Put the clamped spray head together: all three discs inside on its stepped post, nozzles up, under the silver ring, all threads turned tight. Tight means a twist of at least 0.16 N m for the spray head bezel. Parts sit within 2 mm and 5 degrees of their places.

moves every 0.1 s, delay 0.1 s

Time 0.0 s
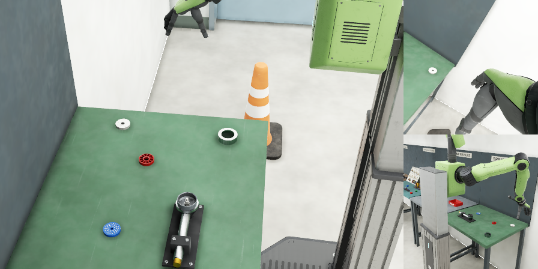C540 R488743658500600500401500515096t515488623i521606624m504606625r487607622e546631669

hold
Rm500498500
Ri498500500m500481499r500489501
Ri496500500m500456485r500458494
Ri495500500m502446462r502437467
Rm502461457r503451448
Ri498500500m502484471r502480459
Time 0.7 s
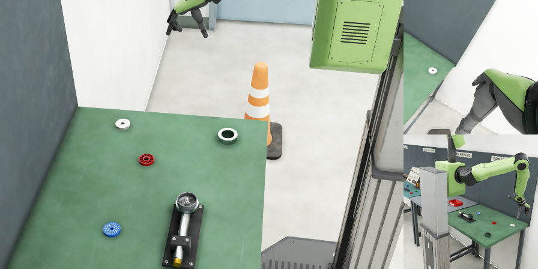C540 R488743658500600500401500515080t515488623i517606624m504559608r488560612e546631669

Rr501497481
Rm500499494r500499493
Rm500500495r500500495
R500497500
R500491500r500501498e500491500
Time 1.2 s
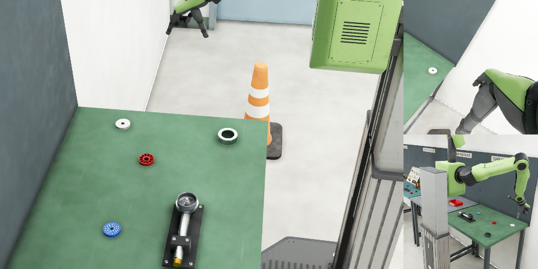C540 R488743658500600500401500515072t515488623i515606624m506543576r490539568e546631669

R500483500e501483500
R500476499e503479502
R501471499e506476503
R501472500e505477503
R501475500e503478501
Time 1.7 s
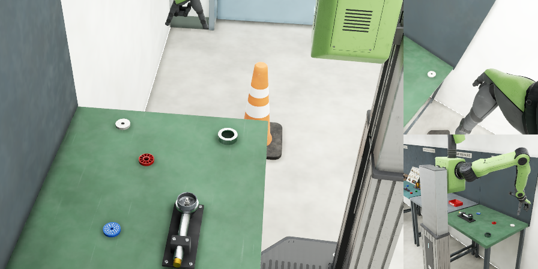C540 R488733658499600500401499515072t515488623i515606624m506544574r490540566e547623669

R501477500e500478500
R500482500e495479498
R500490500e494486497
hold
hold
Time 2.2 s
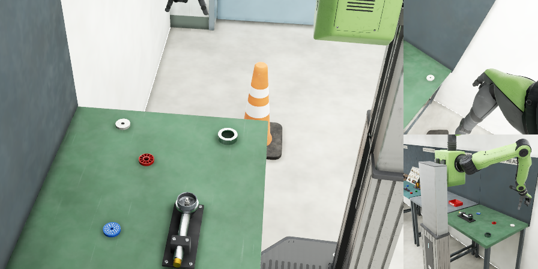C540 R488723658500600500401500515072t515488623i515606624m506544574r490540566e546611669

hold
hold
hold
R500499499 B500500503
B500500512
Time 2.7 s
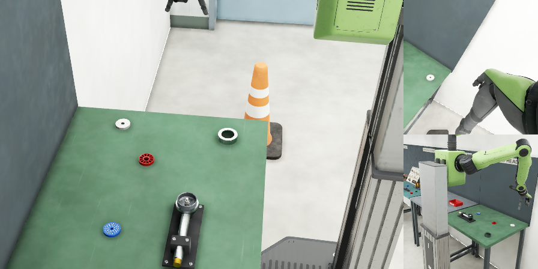C540 R488723658500600500401500515072t515488623i515606624m506544574r490540566e546612669

B500500525
R499500499 B500500538
R498500498 B500500549
B500500558
B500500565
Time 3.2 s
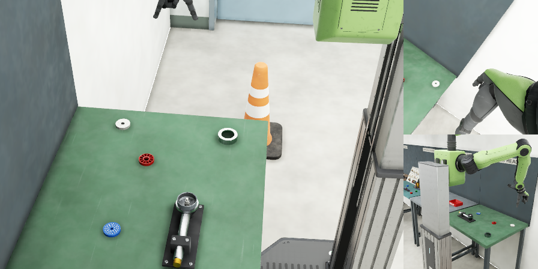C540 R478723647500600500400500505072t515488623i515606624m506544574r490540566e535611663

R500499499 B500500571
R500499499 B500500576
B500500578
B500500578
B500500576
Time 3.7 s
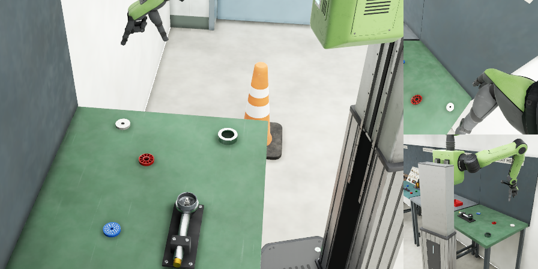C540 R458723611500600500402500478072t515488623i515606624m506544574r490540566e508611642

B500500573
B500500566
B500500559
B500500550
B500500539
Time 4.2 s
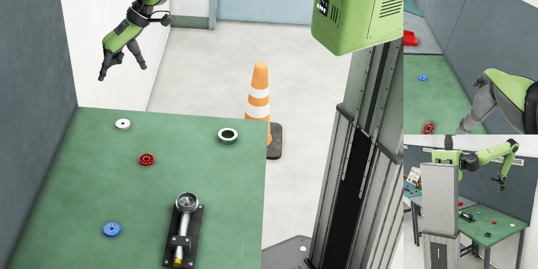C540 R447723573500600500411500454072t515488623i515606624m506544574r490540566e488611616

R500500501 B500500527
B500500515
R501500502
hold
hold
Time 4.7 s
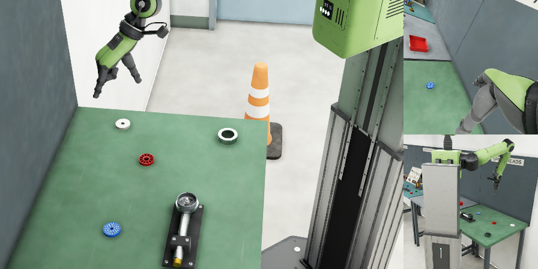C540 R446723560500600500416500446072t515488623i515606624m506544574r490540566e483611606

R500499500
hold
hold
R500500500
hold
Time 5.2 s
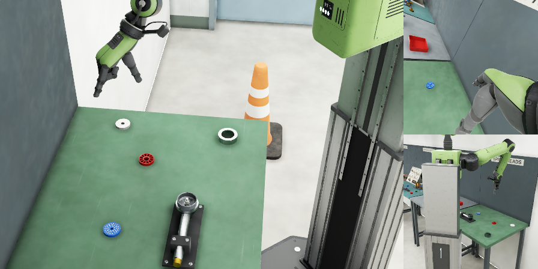C540 R446723561500600500416500446072t515488623i515606624m506544574r490540566e483611607

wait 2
R503502507499501501500t500507502i500493502
R507505516498502502500t500512502i500489502
R512509526497503502500t500511501i500488501
R516513532496504503500t500510499i500489495
R519517534495506503500t500508494i500490490
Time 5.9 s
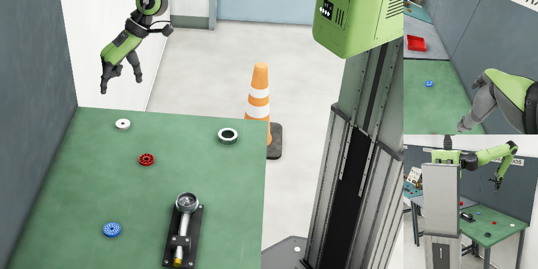C540 R449725566498600497414497448055t515499625i515594626m506544574r490540566e486617619

R519520532495507504500t500510488i500495492
R518523528496507505500t500505492i500496492
R517525524497507505500t500503494i500497494
R516528520497508505500t500503499i500498500
R514531515498509504500t500509497i500494500m500500498r500500498
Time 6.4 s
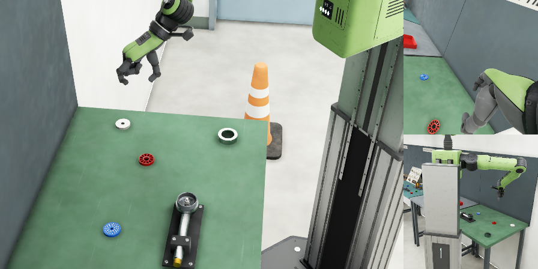C540 R458736582489599490409486460037t516510615i516582613m506544574r490540566e510646650

R512534510498509504500t500501499i500498499m501500500r500500501
R509538505500510503500t500504499i500495497m500500499r500500499
R505544499501510501500t500507499i501493497m500500497r500500497
R502548493502510499500t500508499i501492498r500500497
R498549487502509497500t500495498i499506500m500500502r500500502
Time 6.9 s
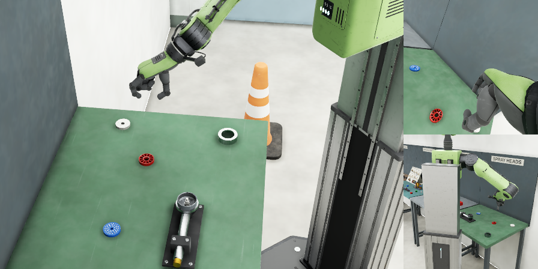C540 R463756587482598491405480477026t515518612i516575611m506544572r490540564e541686650

R495548483502508495500
R492548481503508493500
R490545481503507491500
R492538483503505492500
R493530486502503493500
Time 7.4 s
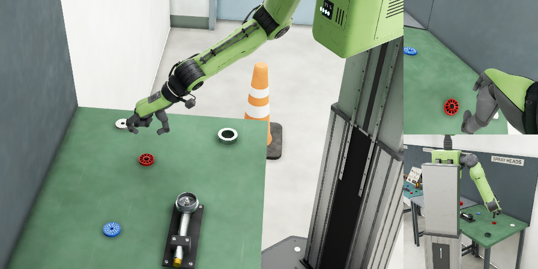C540 R461782579491600498401491491034t515514610i515580611m506544574r490540566e548714621

R496520491501502495500
R498512494501501497500
R499505497
hold
hold
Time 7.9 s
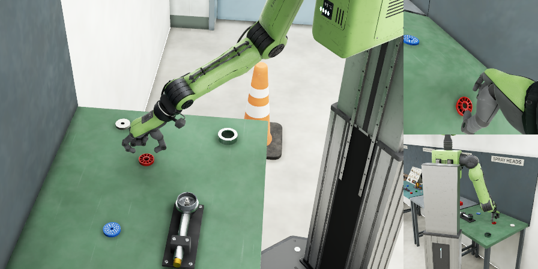C540 R459792574500600500400500494034t515513610i515580611m506544574r490540566e544719610

hold
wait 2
R501506501
R502513502500499500500
R502517501500498500500
R501516500
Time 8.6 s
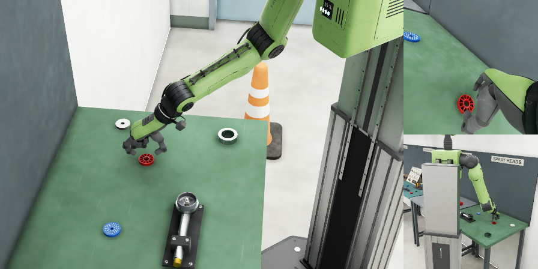C540 R459795575500600500400500493034t515513610i515581611m506544574r490540566e544719609

R501513500500499500500
R500510500
R500507500
R500504500500500500500
hold
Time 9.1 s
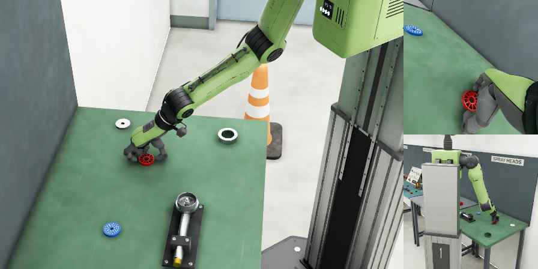C540 R459801574500600500400500491034t515513610i515581611m506544574r490540566e543720606

hold
hold
Rt502508497i502492497
Rt501504500i500498500
Rt500503499i500497499m500500498r500500498
Rt500501500i500499499m500500497r500500497
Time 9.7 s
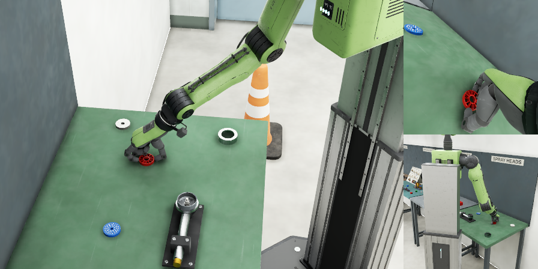C540 R459801575500600500400500491028t516517608i516576609m506544574r490540566e543720606

R500499501m500500497r500500497
R500494501t501503498i501497497m500500497r500500497
R500487500i501497498m500500497r500500497
R501482499t500504498i500496499m500500497r500500497
R503475495501499501500m500500497r500501497
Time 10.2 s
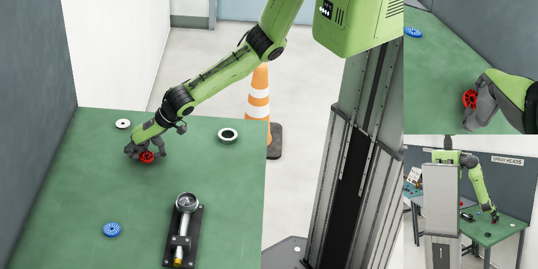C540 R459798575499600500400499491025t516519607i517574607m506544569r490540561e544719607

R506467490501497501500m500500497
R510464482501495501500t500504499m500500497r500501498
R515465474501493500500m500501498r500501499
R519470467501491500500r500501499
R521476462500489500500
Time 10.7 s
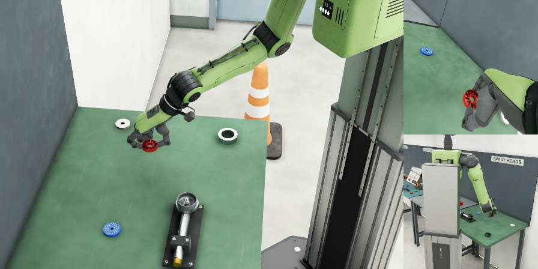C540 R464780566498600502401498483025t516520606i516574607m506544565r490542558e549719611

R523482459500488500500
R524486457500487499500
R525490456499487499500
R525494456499486499500
R525497455499486499500
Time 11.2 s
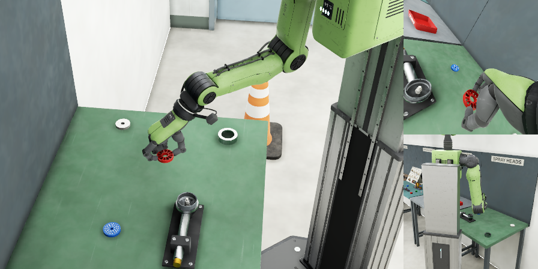C540 R477772544498600501408499461025t516520606i516574607m506545564r490542557e558723600

R525499455499486499500
R523501459500487499500
R520503466500489499500
R515503475500492499500
R509502483500495500500
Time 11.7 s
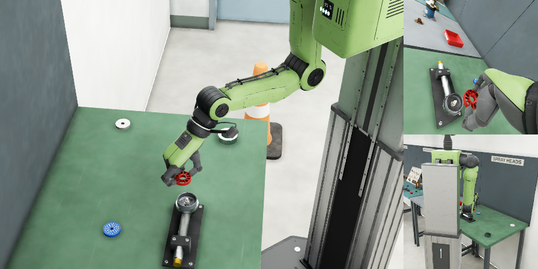C540 R488772524500600500420500440025t516520606i516574607m506545564r490542557e567725581

R505501490499497500500
hold
hold
hold
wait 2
R501508500
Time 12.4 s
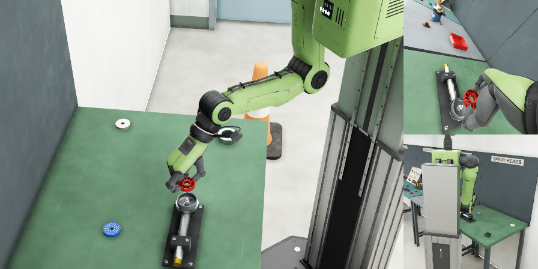C540 R490773521500600500422500437025t516520606i516574607m506545564r490542557e569724577

R501516500
R501521500
R500520500500501500500
R500517500
R500512500
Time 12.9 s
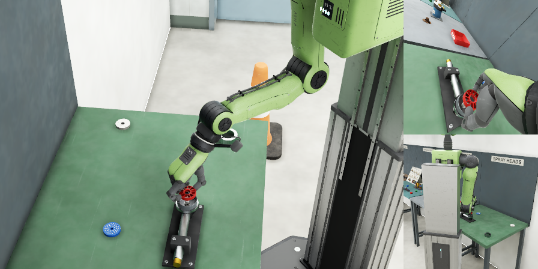C540 R491781521500600500422500438025t516520606i516574607m506545564r490542557e569724578

R500508500
R500506500
R500505500
R500503500
hold
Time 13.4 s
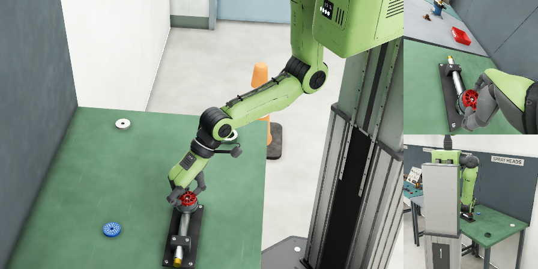C540 R490785521500600500421500438025t516520606i516574607m506545564r490542557e568724578

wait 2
Rt500502500i500498500
Rt500501500i500499500
Rt499499500i500502500
Rt498497501i500503500
Rt499496503i499504502
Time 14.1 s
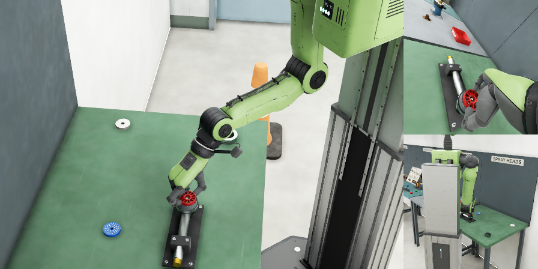C540 R491785521500600500421500438026t515519607i516575607m506545564r490542557e568724578

Rt500495503i499505504m500499502r500499502
Rt500494503m500499505r500499505
Rt500493504m500499507r500499505
Rt501493504m500500506r500499505
Rt501497501m500500504r500499504
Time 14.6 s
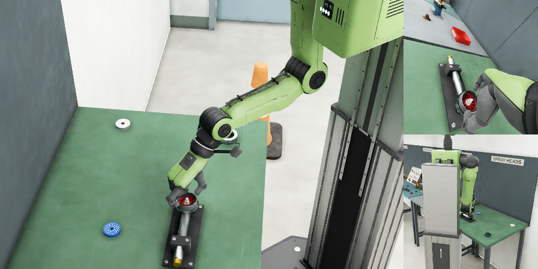C540 R491785521500600500421500438035t515512611i515581611m506543571r490541562e568724578

R500497500t500501499
R500493500m500500501
R498492504500501500500m500500501
R493494512500504500500
R487496523500507500500
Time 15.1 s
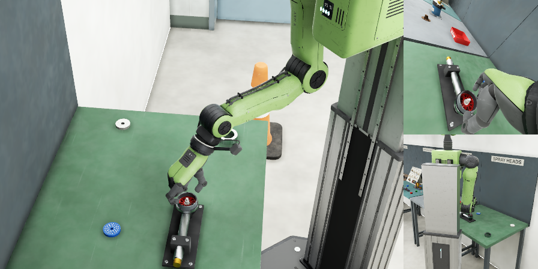C540 R490783522500600500421500439035t515512610i515581611m506543574r490540565e568724578

R482496532500510500500
R478497539500512500500
R476498544501514500500
R475499546501515500500
R474499546500515501500
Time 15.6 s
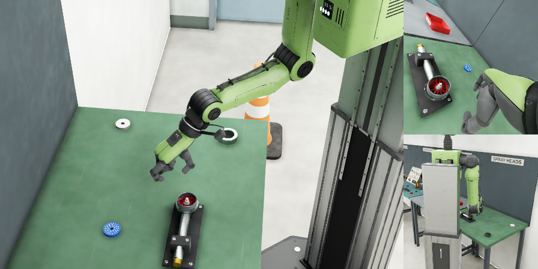C540 R479782541500600501410500457035t515512610i515581611m506543574r490540566e562724592

R474500547500515501500
R474500547501515500500
R474501547501515500500
R473501546501516500500
R474502546501516500500
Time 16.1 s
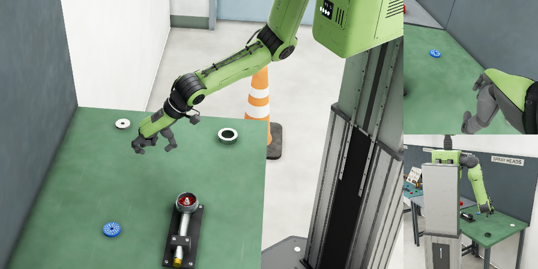C540 R466782566500600501401500484035t515512610i515581611m506543574r490540566e551720609

R474502546500517501500
R474502546500517501500
R475503544500517501500
R476504542501517500500
R477505541501517500500
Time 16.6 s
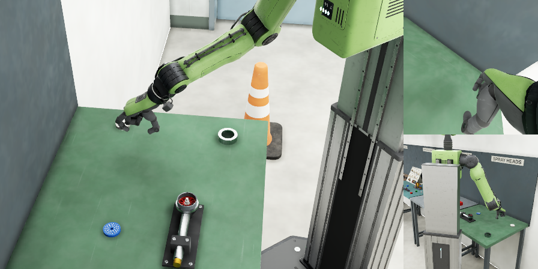C540 R453784589499600501401499516035t515512610i515581611m506543574r490540566e541714618

R478506541500517501500
R478507540500517501500
R480508536500516500500
R483509530500513500500
R488508522500509500500
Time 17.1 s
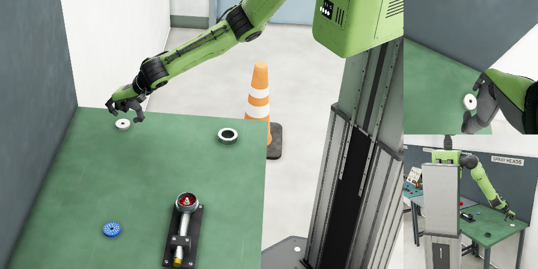C540 R441789609500600501411499545035t515512610i515581611m506543574r490540566e530711618

R493507515500506500500
R497504508
R499501503500501500500
hold
hold
hold
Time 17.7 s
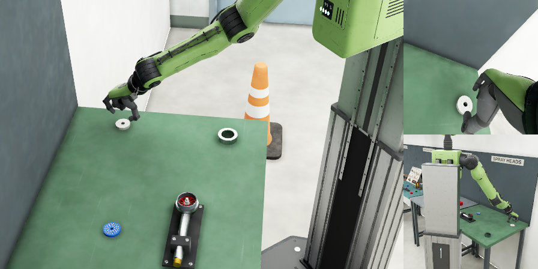C540 R438792615500600501414500552035t515512610i515581611m506543574r490540566e525710615

hold
R500507501500497500500
R500514501500494500500
R500518501500494500500
R500516501499495500500
R500514500499497500500
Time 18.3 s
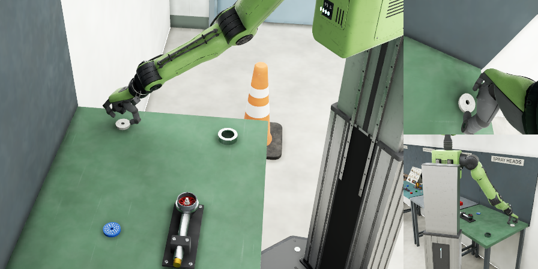C540 R438797615500600501411500546035t515512610i515581611m506543574r490540566e523710613

R500510500500498500500
R500506500500498500500
R500504500
Rt501500500
hold
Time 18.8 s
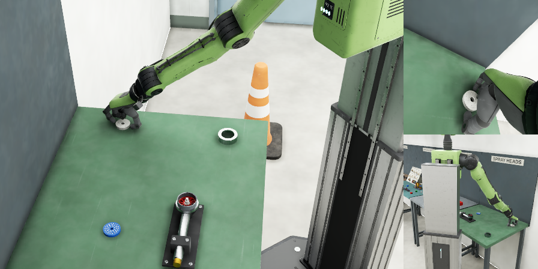C540 R438801615500600500409500542035t514513610i515581611m506543574r490540566e521711609

Rt501500501
Ri500500501
Rt501500501
hold
Rt502504497i501495497
Rt503511497i502489497
Rt500503500i500497499m500500499
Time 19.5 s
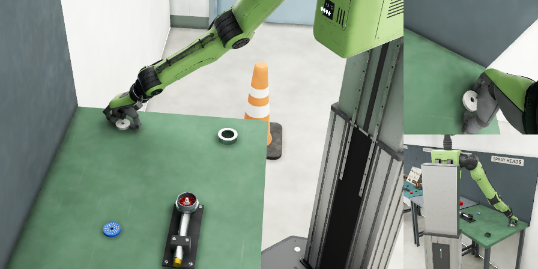C540 R438801615500600500409500542033t515514609i515580610m506543574r490540566e521711609

R500500501t500504498i500496498m500500497r500500497
R501499501
R501496501500501500500t501504498i501496498m500500497r500500497
R500491500500502500500m500500497r500500497
R501486499501502500500m500500497
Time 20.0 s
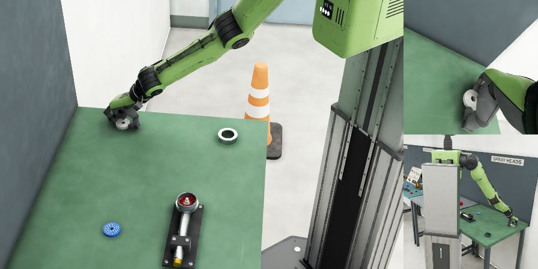C540 R438801615500600500410500543025t516519606i516574607m506544571r490540563e522711610

R501481498501501501500m500500497r500500497
R505474493502498501500m500500497r500501498
R509468486502496501500
R515467477502493501500m500501498r500501499
R520469469502489501500
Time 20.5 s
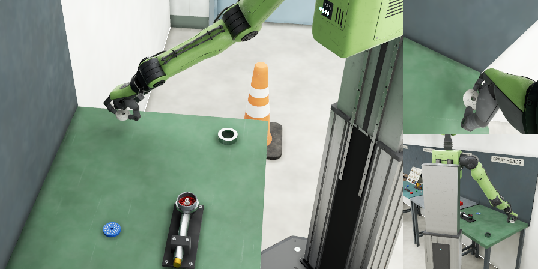C540 R440789612498600503409497542025t517520606i517574607m506544566r490541559e529710619

R524474463501487500500r500501499
R526480459500485500500
R527485458500484499500
R527488458500484499500
R528491457499484499500
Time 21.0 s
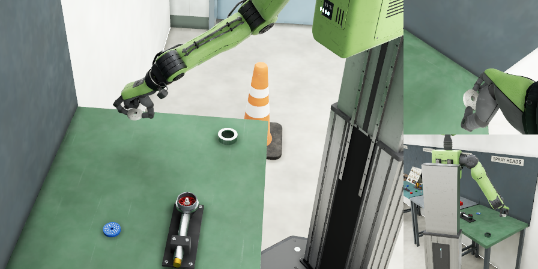C540 R453776594497600504402496519025t517520606i517575607m506545565r490542558e540710626

R529494456499484499500
R529495456499484498500
R528496455499484498500
R529498455499485499500
R529500456499485499500
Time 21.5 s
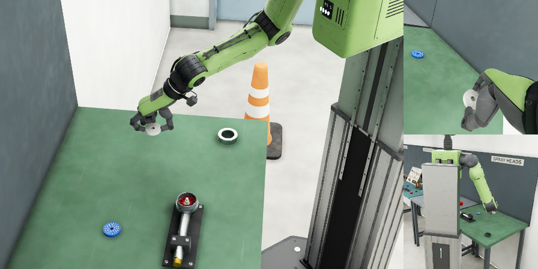C540 R467771571498600503401498489025t517520606i517575607m506545565r490542558e550715619

R529502457499485499500
R528502457499486499500
R524502463499488499500
R519503470499490499500
R515503478499493499500
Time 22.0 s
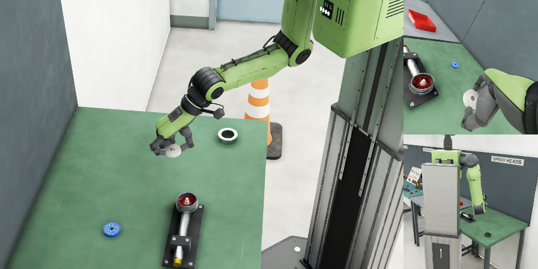C540 R481772549499600501407499464025t517520606i517575607m506545565r490542558e563722604

R511503485499495499500
R506502492
hold
R500500499
hold
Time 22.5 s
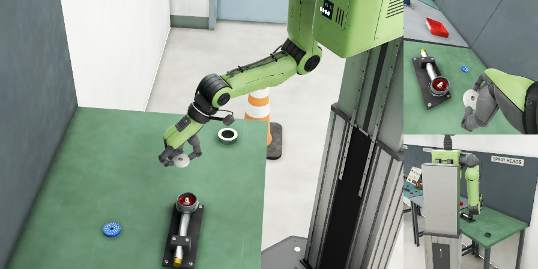C540 R486773543500600500410500456025t517520606i517575607m506545565r490542558e567723597

B500500501
B500500511
B500500529
R500500499 B500500546
R500500498 B500500555
B500500554
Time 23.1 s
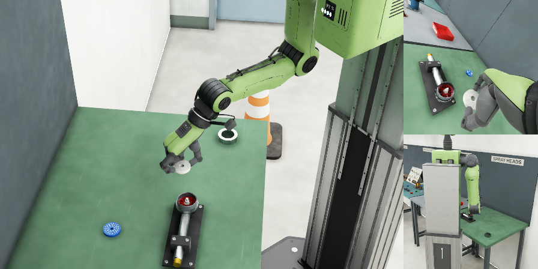C540 R487773534500600500413500450025t517520606i517575607m506545565r490542558e564723595

B500500544
B500500526
hold
R500500502
hold
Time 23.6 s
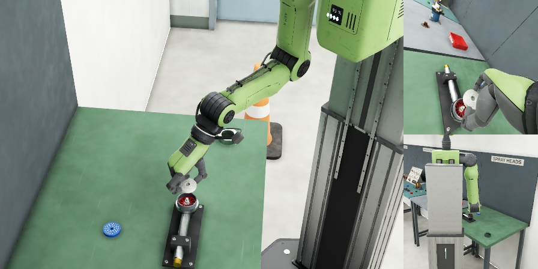C540 R491773520500600500421500439025t517520606i517575607m506545565r490542558e559723590

hold
hold
hold
hold
hold
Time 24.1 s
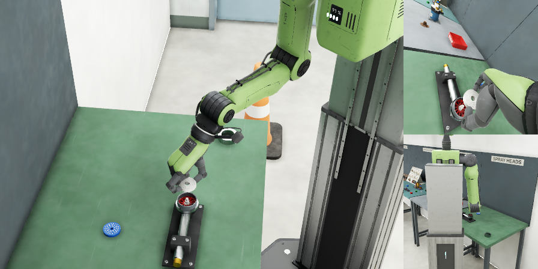C540 R491773521500600500421500439025t517520606i517575607m506545565r490542558e559723591

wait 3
R500508500
R499516501
R499519501
R500519501
R500516500500499500500
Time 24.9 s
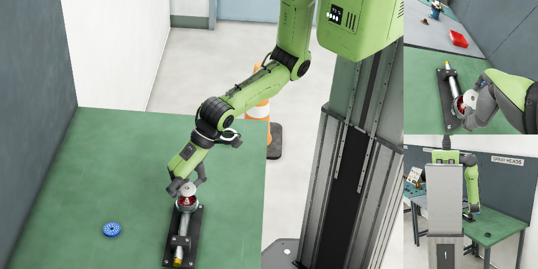C540 R491778521500600500421500439025t517520606i517575607m506545565r490542558e559723590

R500512500
R500509500
R500507500
R500504500
R500502500
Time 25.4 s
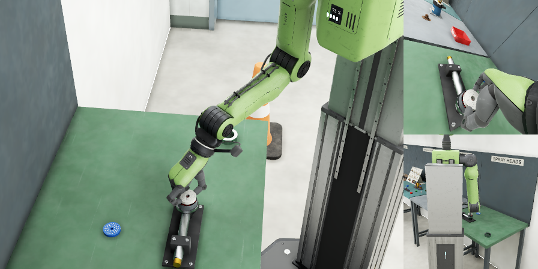C540 R491785521500600500421500439025t517520606i517575607m506545565r490542558e559723589

hold
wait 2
Rt500501500i500498500
Rt500499500i500499500
Rt499499500i500502500
Rt498498501i500503500
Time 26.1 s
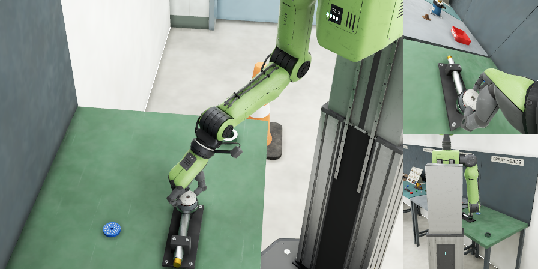C540 R491785521500600500421500439026t517519606i517575607m506545565r490542558e559723589

Rt499496502i499504502
Rt500496503i499504504
Rt500497503i499503504
Rm500499503r500499503
R500498500
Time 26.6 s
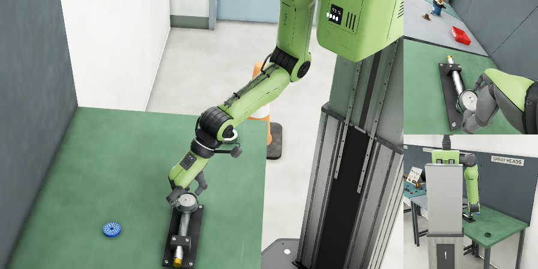C540 R491785521500600500421500439033t516514609i515580611m506545565r490542558e559723589

R500494500
R495490498500501500500m500500502r500500502
R488488496500502500500t500499500m500500504r500499503
R477489494500503501500m500500505r500499504
R466491491500505501500m500500504
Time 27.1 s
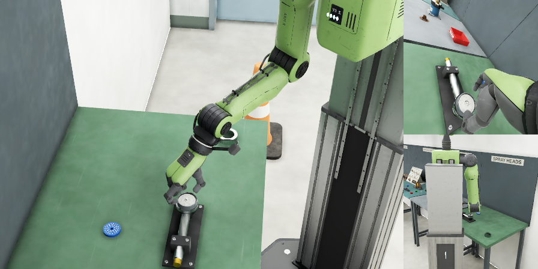C540 R488782520500600500420500440034t516514610i515580611m506544570r490541562e557723589

R458494488500506501500r500500502
R452497488500507500500m500500501
R451502488500507500500m500500501r500500501
R450505487500507500500
R451510488500506500500
